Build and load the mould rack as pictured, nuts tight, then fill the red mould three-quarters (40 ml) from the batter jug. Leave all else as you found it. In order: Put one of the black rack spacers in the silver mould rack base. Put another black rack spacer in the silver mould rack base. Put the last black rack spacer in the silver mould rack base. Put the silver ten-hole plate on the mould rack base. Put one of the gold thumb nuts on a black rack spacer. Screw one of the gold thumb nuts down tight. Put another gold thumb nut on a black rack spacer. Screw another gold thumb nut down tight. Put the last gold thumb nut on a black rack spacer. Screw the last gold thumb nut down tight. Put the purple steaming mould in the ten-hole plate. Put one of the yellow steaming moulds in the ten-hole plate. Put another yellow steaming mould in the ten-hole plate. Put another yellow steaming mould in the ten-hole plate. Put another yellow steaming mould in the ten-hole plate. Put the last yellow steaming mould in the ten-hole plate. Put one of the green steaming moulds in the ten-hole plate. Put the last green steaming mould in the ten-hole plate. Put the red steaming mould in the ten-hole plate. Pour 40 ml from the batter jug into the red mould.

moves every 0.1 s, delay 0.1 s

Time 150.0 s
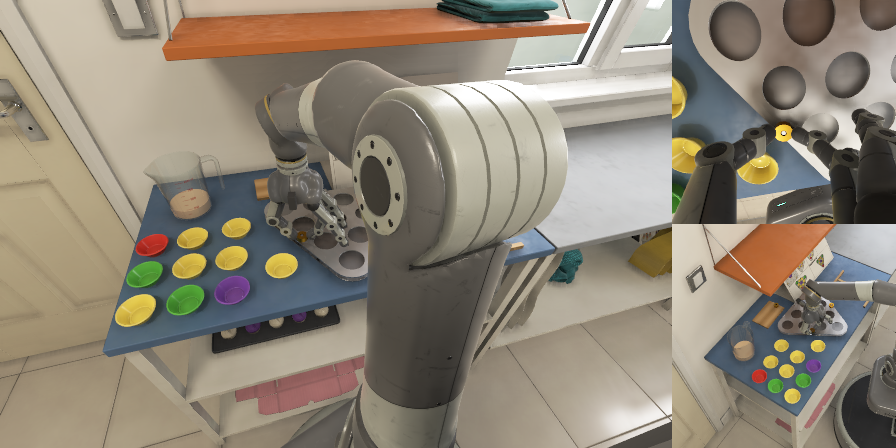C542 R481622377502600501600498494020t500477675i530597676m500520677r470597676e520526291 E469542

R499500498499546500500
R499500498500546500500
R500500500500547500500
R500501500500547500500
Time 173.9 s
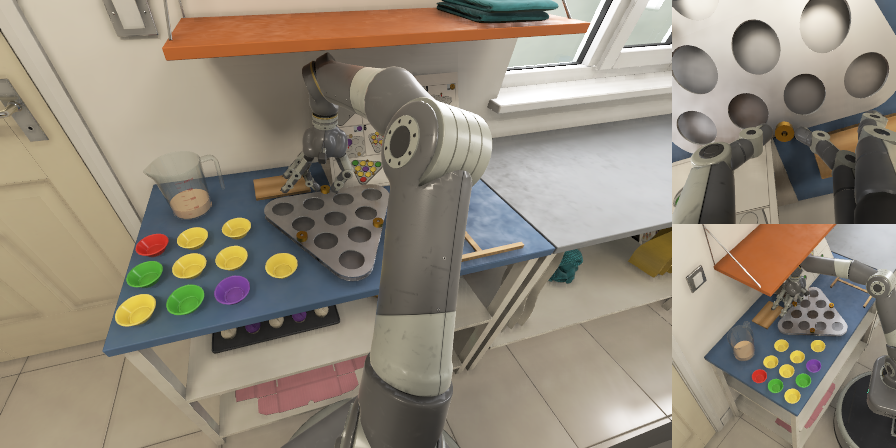C542 R493621424498600500401498489030t500472676i530606672m500525677r470615665e532545333 E469542

R500500499500451500500t500499500i500511492m500501500r500506495e509506506
R500501500500451500500i500510493r500505496
R500500500500452500500t500503501i500515488m500498501r500509492e510507506
R499500500500469500500t500504500i500513489m500497500
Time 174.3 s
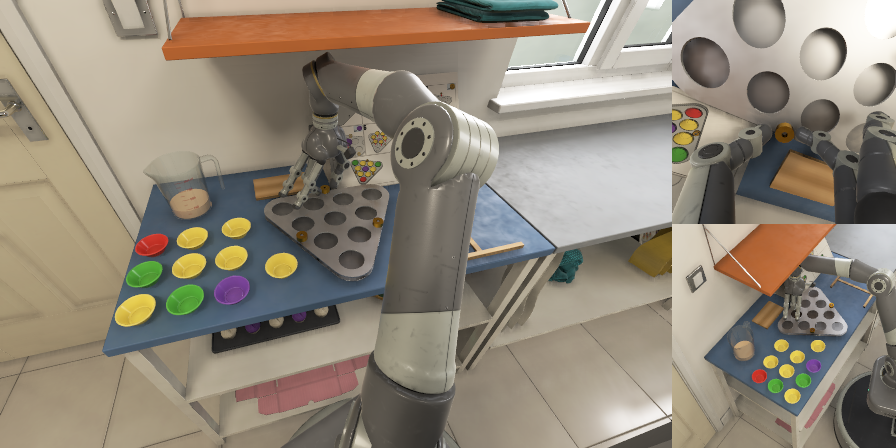C542 R493621424498600499435498424031t500472676i530615665m500526678r470619662e536547335 E469542

R500501500500489500500t500505500m500496500
Rt500504500m500495500
R500501499500504500500t500503499i500503497m500496499
R500500499500520500500t500505498i500499500m500492497r500501499
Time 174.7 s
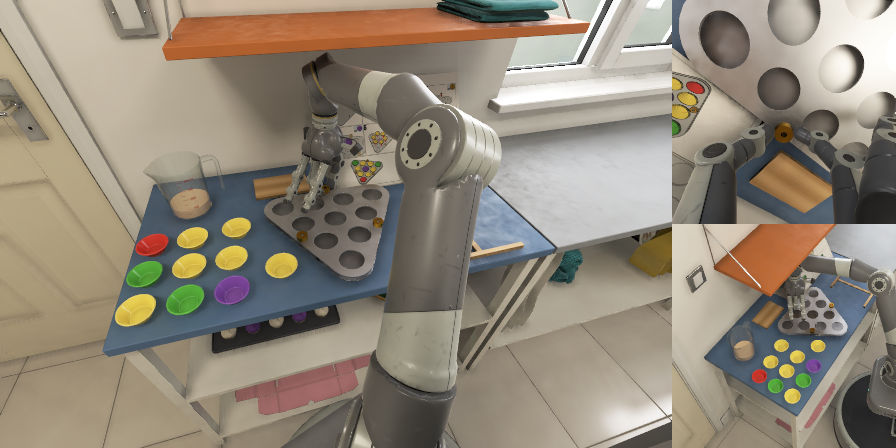C542 R493622424498600499441498419023t500476676i530621660m500522678r470620661e537548335 E469542

R500500500500539500500t500507497i500495504m500490496r500496503
R500500500500548500500i500493505r500493505e496496497
R500499500500549500500t500507498i500494504m500490497r500493505
R500499501500549500500i500496503r500497502
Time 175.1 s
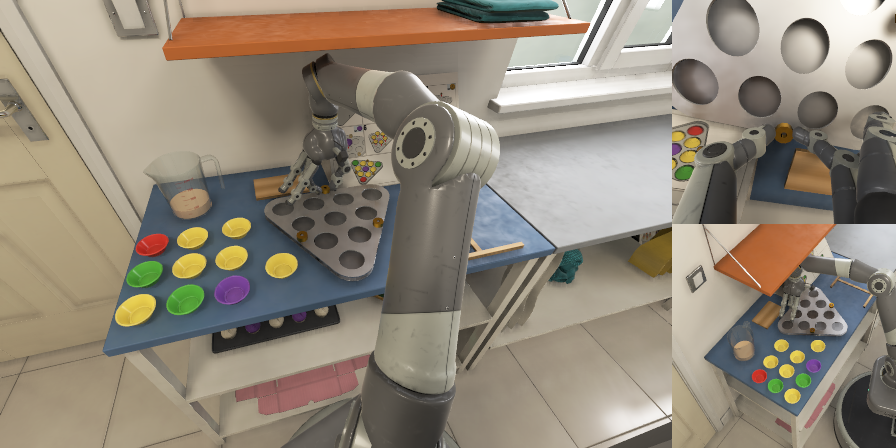C542 R493622424498600500404498473021t500477675i530609669m500521677r470609670e534546334 E469542

R500499501500550500500i500502499r500502499
R501499501500536500500t500503499i500503498m500495499r500502499
R501499500500516500500t500500499m500501500
Rt500498500m500501500
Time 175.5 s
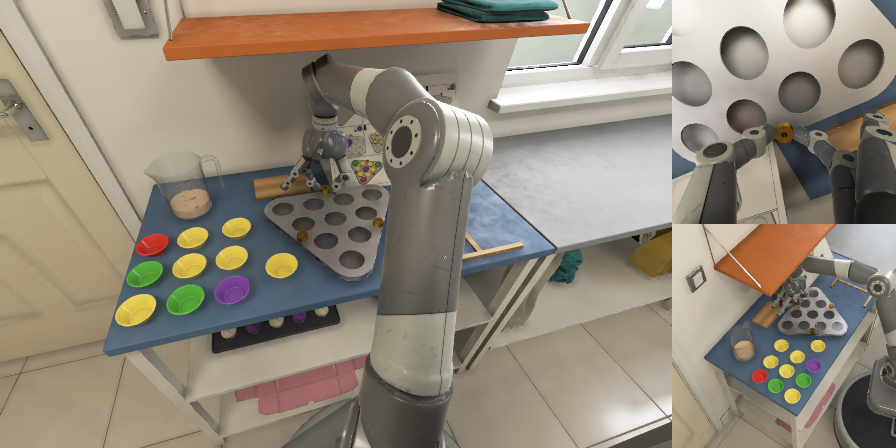C542 R493622424498600500403498525023t500476675i530608670m500522678r470608670e532544332 E469542

Rt500497500m500502500
Rt500497500m500502499
hold
R500499500500499500500
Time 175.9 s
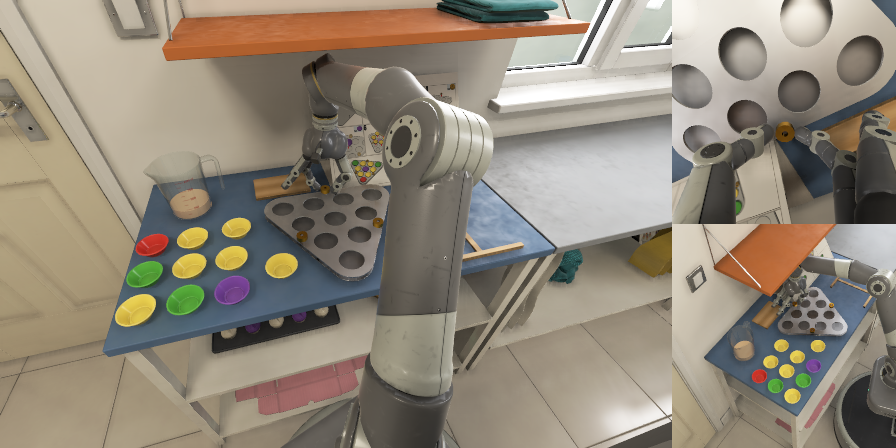C542 R493622424498600501403498525028t500474675i530608670m500525677r470609670e532544332 E469542

R500499500500486500500t500499500i500503498r500502498
R500500500500466500500t500498501i500508494m500501501r500509493
R500501500500454500500i500507495r500510492e510506505
R500500500500451500500i500506496m500501501r500512490
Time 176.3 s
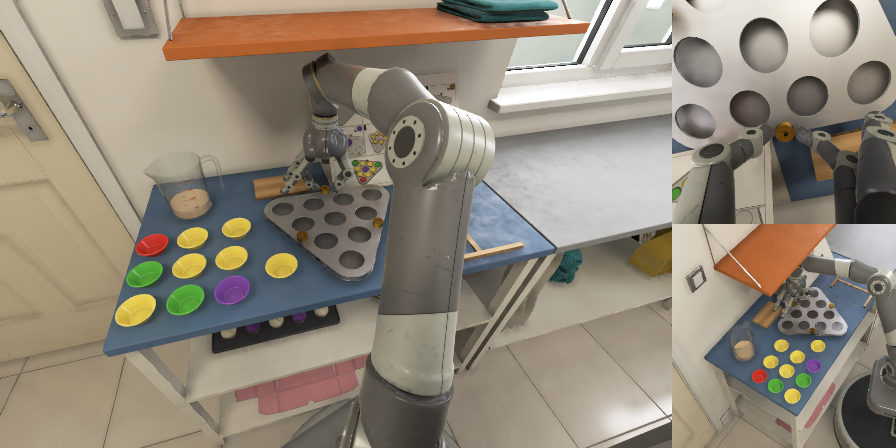C542 R493622424498600500402498481031t500472676i530612668m500526678r470615665e534546334 E469542

R500500500500451500500t500499500i500511491r500509493
R499500499500451500500
R500501500500459500500t500506500i500510492m500495500r500504497e510507506
R500500500500478500500t500505500r500501499
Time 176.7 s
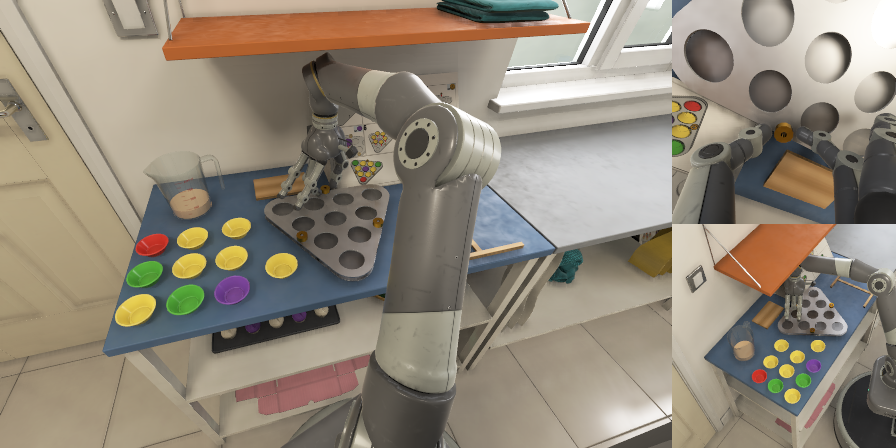C542 R493622424498600499438498422031t500472676i530621661m500526678r470624657e537548336 E469542

R501501500t500505500m500495500
Rt500502499m500497499
R500500500500509500500t500504499i500497502m500494498r500499501
R499500500500528500500t500507498i500493506m500490497r500495504e489494495
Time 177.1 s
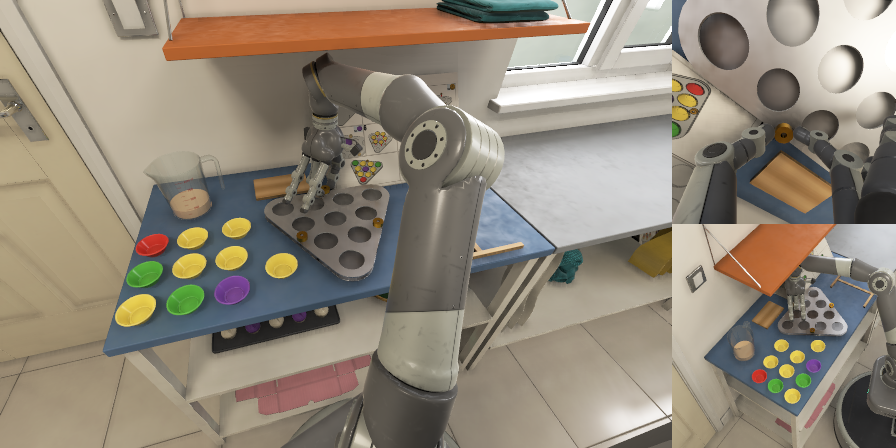C542 R493622424498600499438498422023t500476676i530624658m500522678r470622659e538548336 E469542

R500500500500543500500t500507497i500493506m500489496r500491507
R500500500500549500500i500492506r500491507
R500500501500550500500t500508497i500492506m500489496r500492506
R500499501500549500500t500507498i500492506r500492505
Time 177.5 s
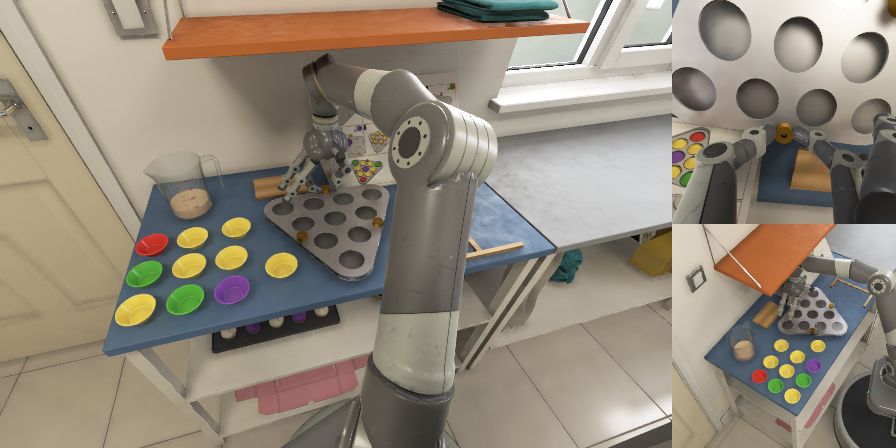C542 R493622424498600500402498481021t500477675i530614665m500521677r470613667e533545333 E469542

R501499501500545500500t500505499i500495503m500491498r500495503
R501499501500528500500t500502499i500501499m500497499r500501499
Rt500499500i500505496m500501500r500506496
R501499501501501500500t500498500m500502500
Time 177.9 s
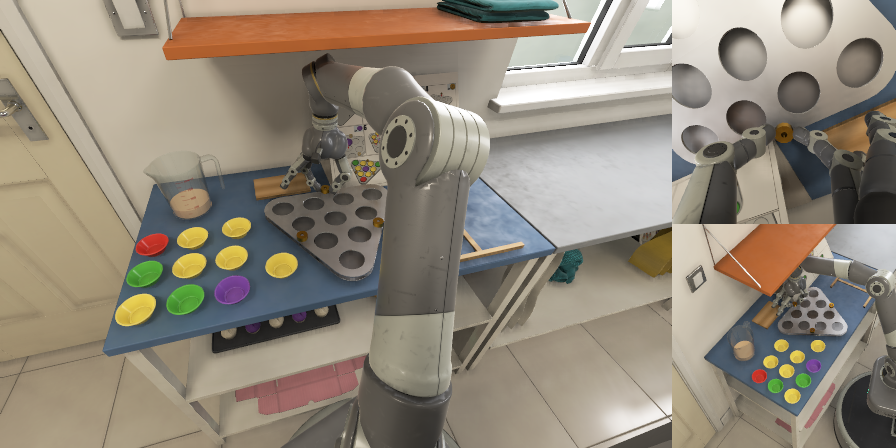C542 R493622424498600500403498525023t500476675i530612667m500523678r470611668e530544332 E469542

R501499501501497500500t500497500i500503498m500503500
R500499500500479500500
R500500499500460500500e509504505
R500500499500451500500t500498500i500503498m500501500r500503498
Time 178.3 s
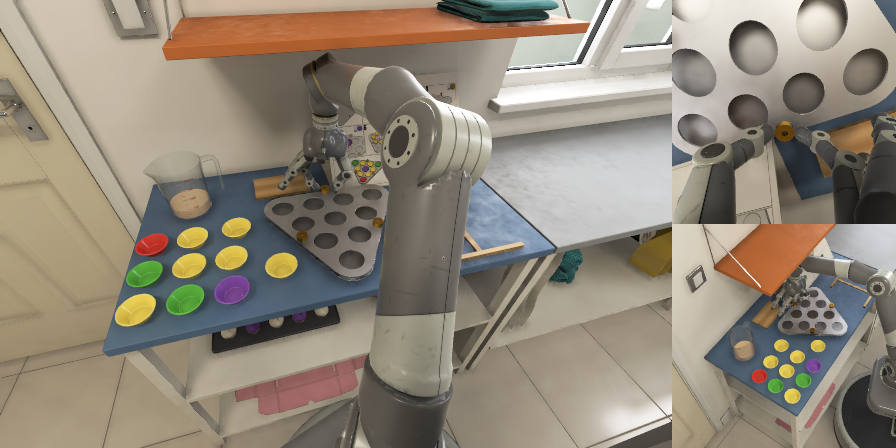C542 R493621424498600500400498503028t500474676i530615665m500525678r470614666e531544332 E469542

R500500499500450500500t500498500i500506495m500501500r500507495
R500500500500450499500t500498500i500507494m500501500r500508493
R500500500500451499500t500501500i500507494m500499500r500508493e509507507
R500501500500466500500t500504500m500495500
